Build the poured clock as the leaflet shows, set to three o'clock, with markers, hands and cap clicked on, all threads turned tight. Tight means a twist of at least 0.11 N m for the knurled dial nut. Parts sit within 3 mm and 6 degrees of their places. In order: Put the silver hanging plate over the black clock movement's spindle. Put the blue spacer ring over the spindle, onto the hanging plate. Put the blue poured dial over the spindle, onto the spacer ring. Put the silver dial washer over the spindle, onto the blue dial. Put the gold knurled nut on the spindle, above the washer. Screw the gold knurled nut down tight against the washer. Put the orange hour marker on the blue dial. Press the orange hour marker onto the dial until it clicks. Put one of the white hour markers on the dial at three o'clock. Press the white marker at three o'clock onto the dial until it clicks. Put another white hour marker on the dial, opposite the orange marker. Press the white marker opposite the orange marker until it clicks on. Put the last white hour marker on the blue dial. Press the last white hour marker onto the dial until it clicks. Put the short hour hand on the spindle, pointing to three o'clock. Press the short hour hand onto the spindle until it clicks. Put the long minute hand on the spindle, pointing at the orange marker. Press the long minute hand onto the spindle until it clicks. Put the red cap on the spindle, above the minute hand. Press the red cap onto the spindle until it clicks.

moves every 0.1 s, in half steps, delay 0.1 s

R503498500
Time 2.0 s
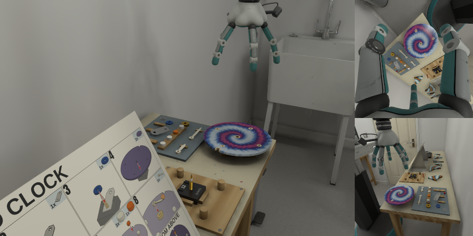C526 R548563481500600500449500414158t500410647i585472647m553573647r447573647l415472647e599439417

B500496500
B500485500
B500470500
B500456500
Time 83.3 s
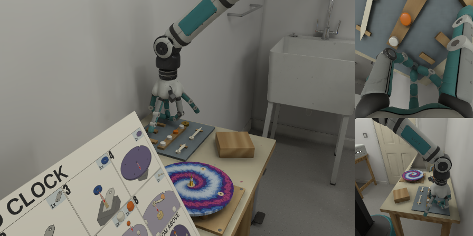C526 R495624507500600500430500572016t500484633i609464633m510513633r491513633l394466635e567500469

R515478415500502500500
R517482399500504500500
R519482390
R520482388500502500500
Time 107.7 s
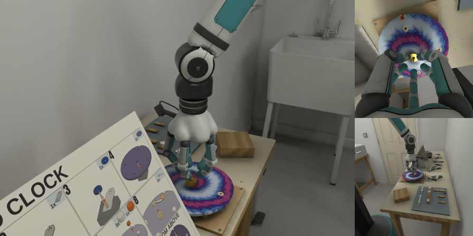C526 R509611412501600500600499491033t500475647i523492647m514520647r486520646l477493647e573467420

R503538500
R503522500
R504508501
hold
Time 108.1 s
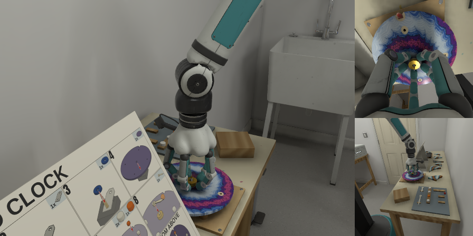C526 R509618412500600500600500491033t500475647i523492647m514520647r486520646l477493647e569472420

hold
R502498501
hold
Rt500503500i498501500m499498500r501499500l502500500
Rt500506500i495502500m497495500r503497500l505501500
hold
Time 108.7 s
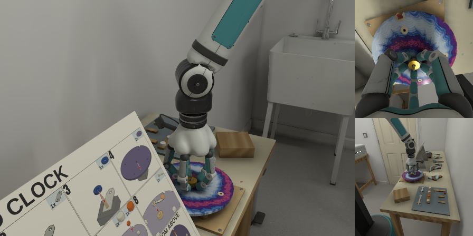C526 R509618412500600500600500491033t500476647i523493647m514520647r486520646l477493647e569473420

Rt500506500i494502500m497495500r503496500l505502500
Rt500506500i494502500m496495500r502496500l505502500
Rt500501499i499500499m499499499r502496500l500500499
Rt500504498i494502497m496495497r502496498l505502497
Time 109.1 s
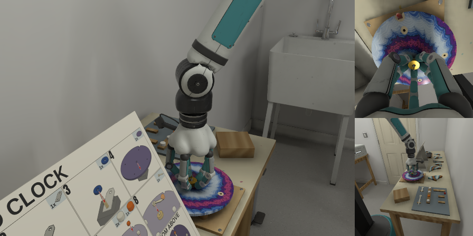C526 R509618412500600500600500491023t500481648i518494648m512516648r488516647l481494648e569472420

Rt500509495i488504493m493489493r506491494l512504493
Rt500513493i483506490m489485490r509487491l517506491
Rt500513492i482505489m489485489r510487490l517506490
R503498500500506500500t500513493r510487491
R503498500500542500500i483504490l516506491
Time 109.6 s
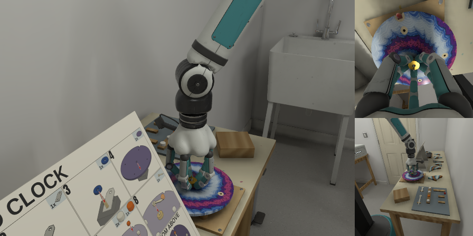C526 R509618412500600500600500491020t500483647i517495647m511515647r489515646l482494646e569473420

R502496501500582500500m489486490
R503496502500600500500m488486490
R503498502502602501500
R503498500502604501500
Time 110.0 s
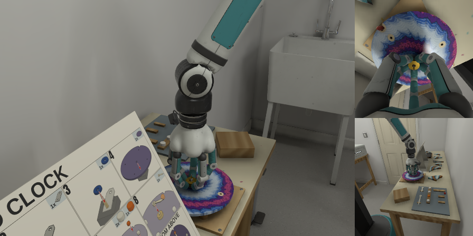C526 R509618412500600500582500443020t500483646i517495646m511514647r490515646l483494646e569473420

R503496500500604500500
R502496501500604500500
R502498501500604500500
R502496501499602502500
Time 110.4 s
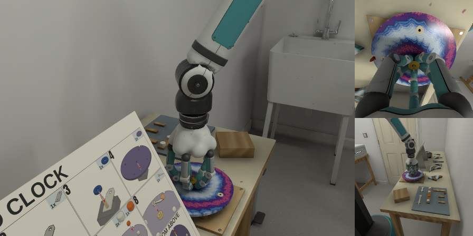C526 R509618412500600500518500402020t500483647i517495646m512514647r490515646l483494646e569473419

R502496501499602502500
R502498501500604500500
R502498501500604500500m487487490
R502496501500602500500
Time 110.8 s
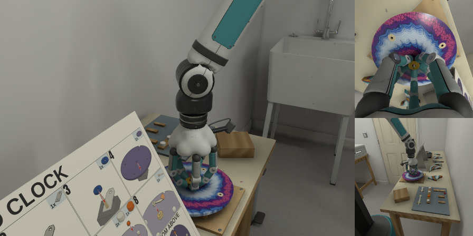C526 R510618412500600500444500417020t500483647i517495647m512514647r490515646l483494646e569473420

R502496501500602500500
R502498501500604500500
R502498501502604501500
R502496501502604501500
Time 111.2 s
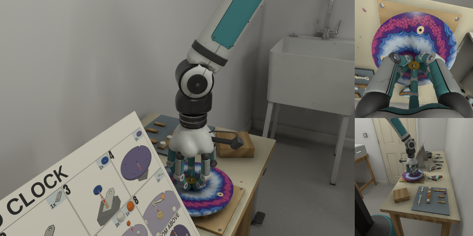C526 R510618412500600500402500481020t500483647i517495647m512514647r490515646l483494646e569473420

R502496501500604500500
R502498501500604500500m486488490
R502498501502602501500
R503496502500602503500
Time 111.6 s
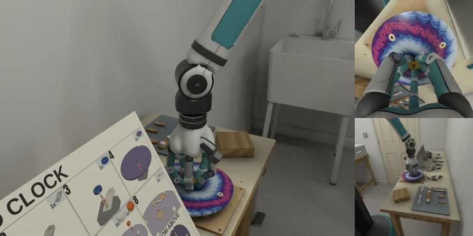C526 R509618412501600500417500556020t500483647i517494646m512514647r490515646l482494646e569473419

R503496502499604502500
R503498502500604500500
R503498502500604500500r509486490
R503496502500604500500
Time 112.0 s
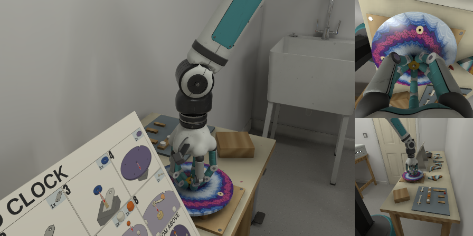C526 R509618412500600500480500598020t500483647i517495646m511514646r490515646l482494646e569473420

R503496502500604500500
R504498501500602500500
R504496501500602500500
R504496501501604498500
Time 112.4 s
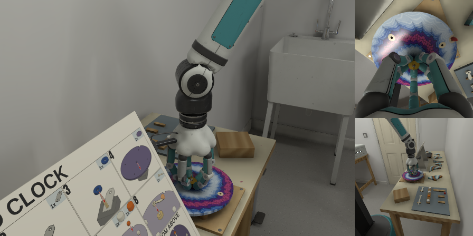C526 R509618412500600500555501584020t500483647i517495646m511514646r489515646l482494646e569473420

R504498501501598498500
R503498500500560500500
R503496502500522500500
R503496502t500512494i484505491m486489491r510486490
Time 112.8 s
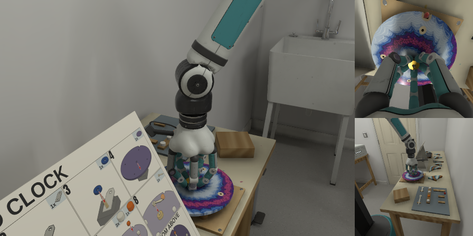C526 R509618412500600500594500534020t500483647i517495646m511514646r489515646l482494646e569473420

hold
Rt500509495i487503493m490491493r508489493l512505493
R503498500500498500500t500503499i496501498m496497498r503496498l504502498
Rt500499500i500499500m501500500r500501500l499500500
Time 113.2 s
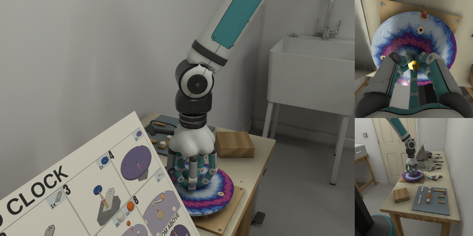C526 R509618412500600500595500532020t500483647i517495647m511515647r489515646l482494646e569473420

R502496501500498500500i501500500m501500500
R502498501500490500500t500499500i501499500m501500500r500500499
R502498501500456500500t500499499m500501499r500500499l500500499
R504498501500420500500t500497499i503499499m502502499r498502499l498499499
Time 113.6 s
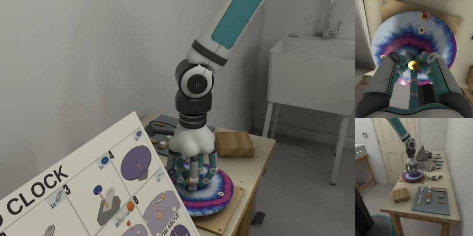C526 R509618412500600500592500540024t500481647i519494647m512516647r488517646l480493647e569473420

R503498500500404500500t500494500i505498500m503504500r497504500l495499500
R502498501500400500500t500495500i506498499m502503500r497505500l495499500
R502498501500398500500t500497500i503499500r498502500l498500500
R503498502500396500500m500501500r500500501
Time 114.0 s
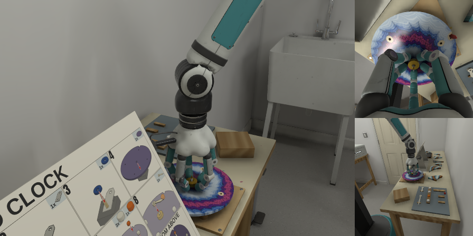C526 R509618412500600500542499591033t500475647i523493646m514519646r485521646l476492646e569473419

R504498501500396500500
R503496500500398500500
R503496500500398500500
R502498501498396499500
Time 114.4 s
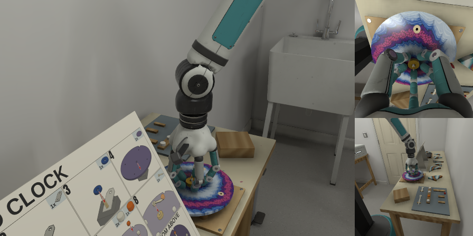C526 R509618412500600501466499594033t500475646i524493646m514519646r485520647l476492646e569473419

R502498501498396499500
R502498501500398500500
R503498500500398500500
R504498501500396500500
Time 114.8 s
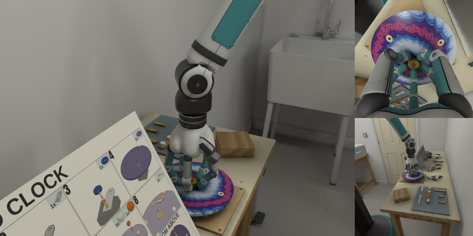C526 R509618412500600501410500543033t500475646i524493646m514519646r485520647l476492646e569473419

R503498502500396500500
R502498501500398500500
R503498500500398500500
R503498500500396500500
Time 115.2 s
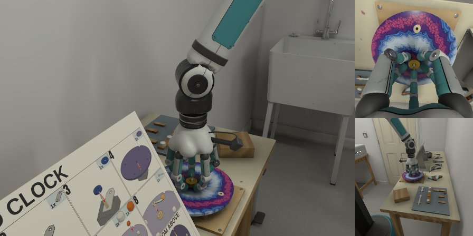C526 R509618412500600501406500467033t500475646i524493646m514519646r485520647l476492646e569473419

R503498500500396500500
R502498501500398500500
R503498502500398500500
R504498501500398500500r500500499
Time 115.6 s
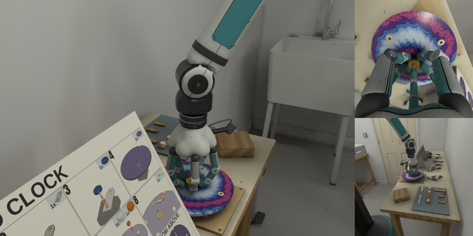C526 R509618412500600500457500410033t500475646i524493646m514519646r485520647l476492646e569473419

R503498500500396500500
R503498500500396500500
R502498501500398500500
R502498501500398500500
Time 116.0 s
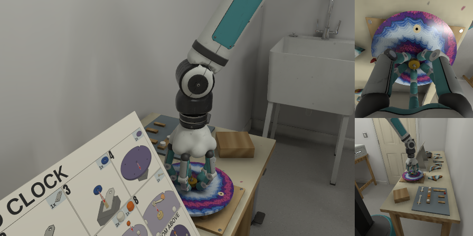C526 R509618412500600500533500406033t500475646i524493646m514519646r485520646l476492646e569473419

R503498500500396500500
R504496501500396500500
R503496502500398500500
R502498501500404500500
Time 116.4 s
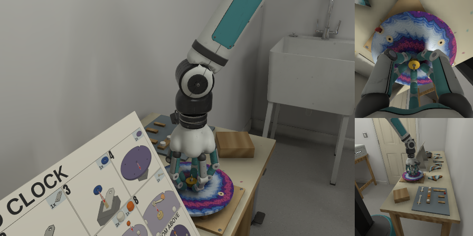C526 R509618412500600500590500457033t500475646i524493646m514519646r485520646l476492646e569473419

R503498500500440500500
R503498500
hold
hold
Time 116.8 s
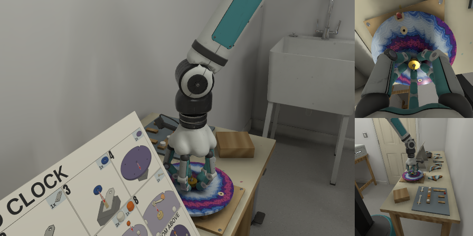C526 R509618412500600500600500491033t500475646i524493646m514519646r485520646l476492646e569473419

Rt500503500i497501500m498498500r501498500l503501500
Rt500504500i496501500m497496500r502497500l504501500
Rt500504500i496501500
Rt500504500i496501500m497496500r503497500l504501500
Rt500504500i496501500m497496500r503497500l504502500
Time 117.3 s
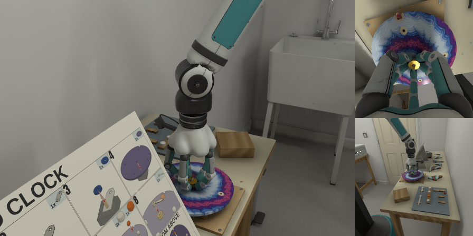C526 R509618412500600500600500491026t500479646i520494646m512517647r487517646l480493646e569473419

Rt500504500i496501500m500500499r503497500l504502500
Rt500501500i499500500m499498499r501499500l501501500
Rt500504497i493502496m495493495r505494496l507502496
Rt500509495i487504492m490487492r508489492l513504492
Rt500509495i486505492m490487492r509488492l514504492
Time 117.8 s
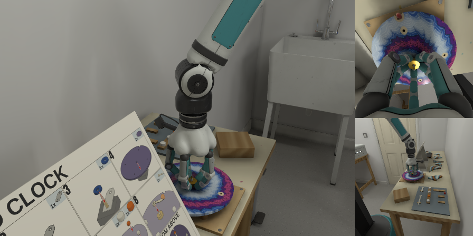C526 R509618412500600500600500491023t500481647i518494647m511516647r488516647l482494647e569473419

R502496501500522500500l513504493
R502496501500564500500r509490493
R503498502500592500500
R504496501500602503500t500509495i487506492m490487491r509489492l514504492
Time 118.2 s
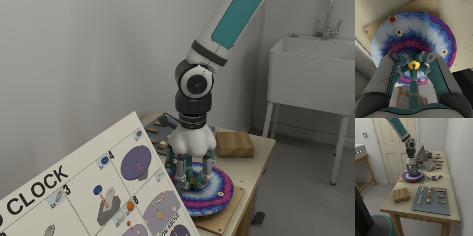C526 R509618412501600500595500469021t500482646i517494646m511515646r488515646l483495646e569473420

R503496500502604501500t500510494i486507491r510488491l515504491
R502496501500602500500
R502498501500602500500t500510495r510488492
R502496501500604500500
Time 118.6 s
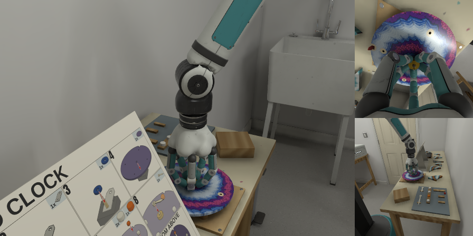C526 R509618412500600500547500411020t500482645i517494646m511515646r488515646l483495646e569473419

R503496500500604500500
R502496501499602502500
R502496501502602501500l515503492
R502496501502604501500
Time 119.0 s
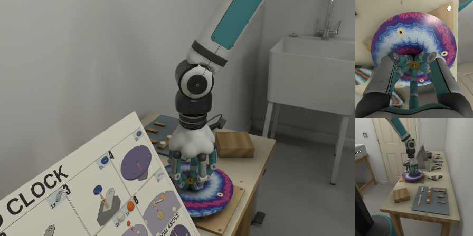C526 R509618412500600500471500404020t500482646i517494646m511514646r489515646l483495646e569473420

R503496500500604500500
R502496501500602500500
R503498502500602500500
R502498501499604502500i486508491m489488491l515502491
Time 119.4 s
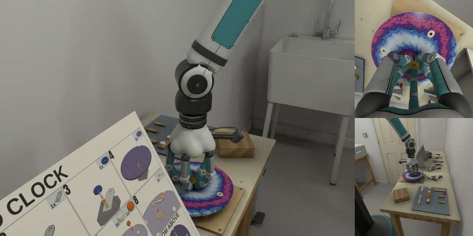C526 R509618412500600500412501453020t500482646i517494646m511514646r489515646l483495646e569473419

R502496501500604500500
R502496501500602500500
R502496501502602501500
R503496502502604501500
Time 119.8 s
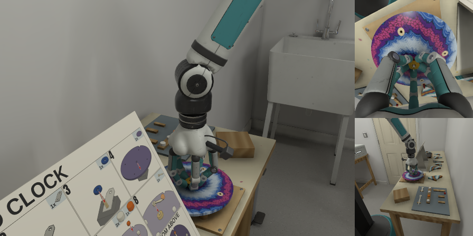C526 R509618412500600500404500528020t500482646i517494646m511514646r488515646l483494646e569473420

R503496500500604500500
R502496501500602500500
R503496502500602500500r511489492l515503492
R503496502502604501500
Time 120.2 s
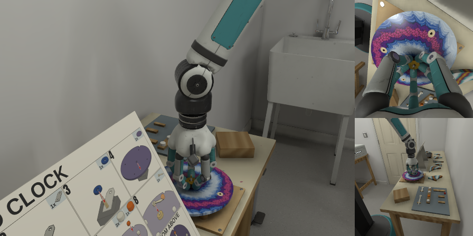C526 R509618412501600500452500588020t500482646i517494646m510514646r488515646l483494646e569473420

R504496501502604501500
R503496500499602502500
R503496502499602502500
R503496502500604500500
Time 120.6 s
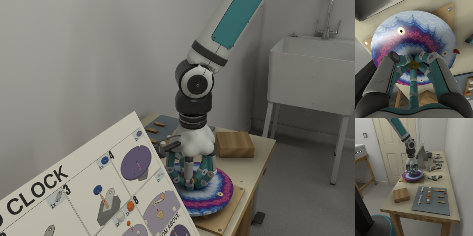C526 R509618412500600500527500596020t500482646i517494646m510514646r488515646l483494646e569473420

R503496500500604500500
R503498500500604500500
R504496501502580501500
R503496502502538501500i487509491r511489491
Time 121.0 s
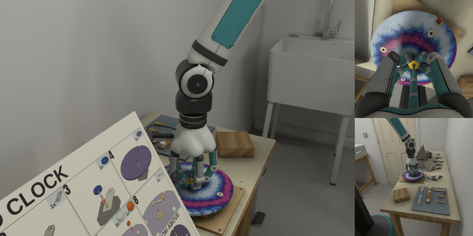C526 R509618412500600500587500549020t500482646i517494646m511514646r489515646l483494646e569473420

R502496501500510500500
hold
hold
hold
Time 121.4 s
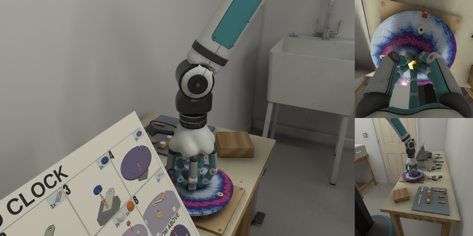C526 R509618412500600500594500533020t500482646i517494646m511514646r489515646l483494646e569473420

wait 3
Rt500505497i493504496m495494496r506494496l508501496
R503496502500498500500t500499500i499500500m500499500r500499500l501500500
R503496502500496500500i501500500m500501500r500501500l499500500
R502496501500490500500m500501500r500501500l499500500
R503496500500458500500t500500499i501500499m501501499r500501499
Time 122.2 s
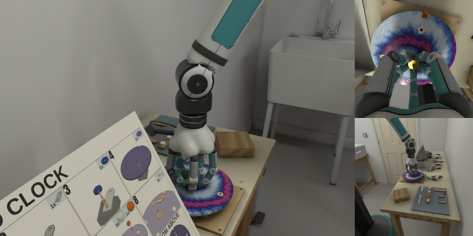C526 R509618412500600500593500536024t500480646i519493647m511516647r487516647l481494647e569473420

R503496500500422500500t500499499i501500499r500501499l499500499
R504496501500404500500t500497500i503499500m502502500r499502500l497499500
R503498502500398500500t500497500m502502500r499502500l497499499
R502498501500398500500t500498500r499501500
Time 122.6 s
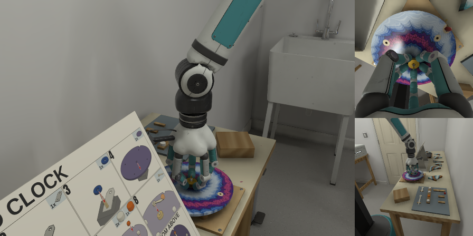C526 R509618412500600500558500581028t500478646i520493646m512518646r487518646l479493646e569472420

R502498501500398500500t500499500l499500500
R503498500500396500500t500499501i501500501r500501501l499500501
R503498500500396500500m501501501
R503498500500398500500i501500500
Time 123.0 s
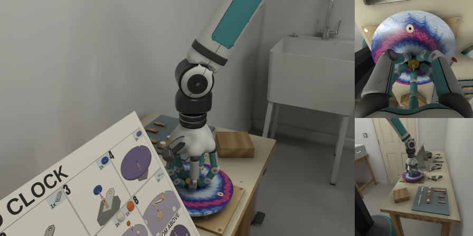C526 R509618412500600501484499599031t500476646i522493647m514519646r486519646l477493646e569473419

R503498502500398500500m501501500
R503498502498398499500
R502498501498398499500
R503498500500396500500
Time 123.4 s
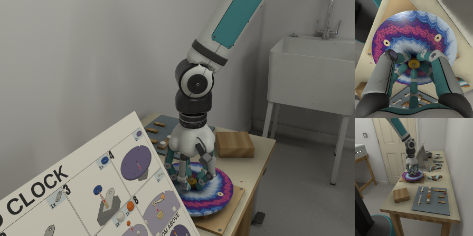C526 R509618412500600500419500559032t500476647i523493646m514520646r486520647l477493646e569473420

R503498500500396500500
R503496500500398500500
R502496501500398500500
R502498501500396500500
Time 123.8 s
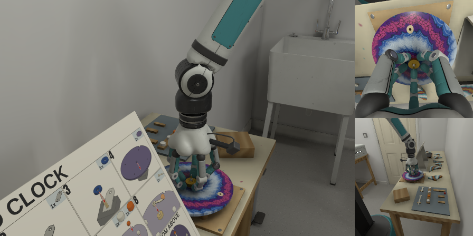C526 R509618412500600500401500485032t500476647i523493646m514520646r486520647l477493646e569473420

R503498502500398500500
R504498501500398500500
R503498500500396500500
R503498500500396500500
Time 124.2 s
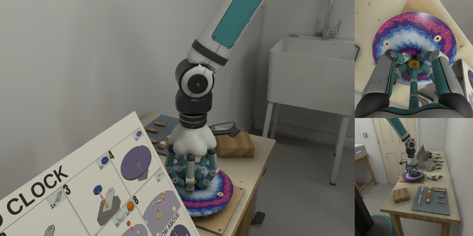C526 R509618412500600500441500420032t500476647i523493646m514520646r486520647l477493646e569472420

R502498501500398500500
R502498501500398500500
R502498501500398500500
R504498501500398500500
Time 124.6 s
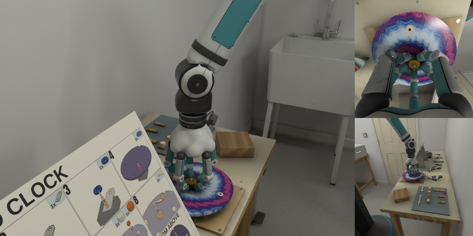C526 R509618412500600500514500401032t500476647i523493646m514520646r486520647l477493646e569473420

R504496501500396500500
R503496500500396500500
R502498501500398500500
R502498501500398500500
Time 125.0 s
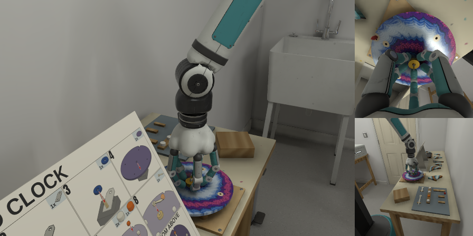C526 R509618412500600500580500440032t500476647i523493646m514520646r486519647l477493646e569472419

R502498501500404500500
R503498500500440500500
hold
hold
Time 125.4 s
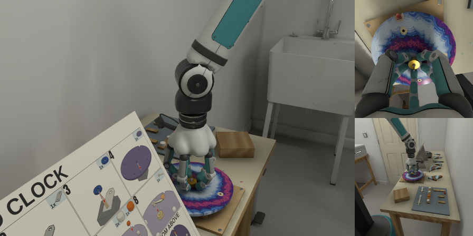C526 R509618412500600501600500491032t500476647i523493646m514520646r486519647l477493646e569473419

hold
Rt500504500i497501500m498498500r502496500l503501500
Rt500505500i496501500m497497500r503495500l504501500
Rt500505500i496501500m497497500r503495500l505501500
Rt500505500i496501500m498496500r504495499l505501500
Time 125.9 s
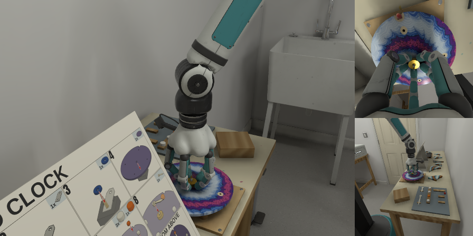C526 R509618412500600501600500491026t500480647i520494646m513518646r488516647l480494647e569473419

Rt500501499i496501500m498496500r501499499l505502500
Rt500500499i495501500m501500500l501500500
Rt500505498i496501498m497496498r504494497l505502498
Rt500510496i491503494m493491494r508488494l511504494
Rt500511495i489504493m492490493r509487492l512504492
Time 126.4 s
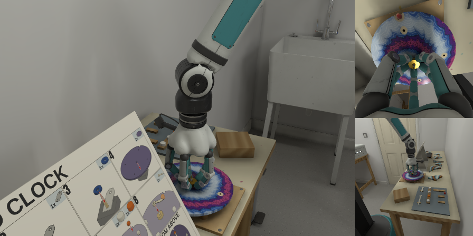C526 R509618412500600501600500491023t500481647i518494647m512517647r489516647l482494647e569473419

Rm493490494r508488493l512504493
R503498502500522500500l511504494
R503496502500564500500
R503496502500592500500i489503494r508488493
R503498502499602502500t500511495i487504493m493488493r509486492l513505493
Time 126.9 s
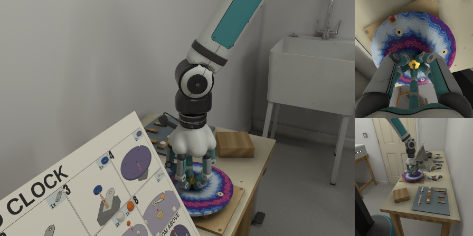C526 R509618412500600500595500469021t500482647i517495646m511516646r489515647l483494646e569473419

R503498500499604502500t500512494i486504492m492487492r510485491l515506492
R504496501500602500500i485505491m491486491r511484490l516506491
R504496501500602500500t500513493l515506491
R503498500500604500500r510484490
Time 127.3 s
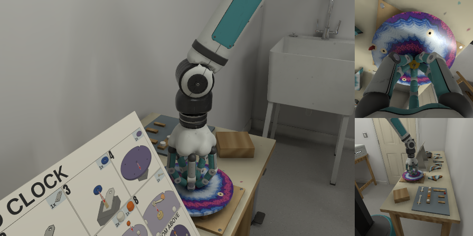C526 R509618412500600500547500412021t500482647i517495646m511516646r490515647l484494646e569472420

R502498501500604500500
R502496501500602500500
R502496501500602500500
R502496501500602500500
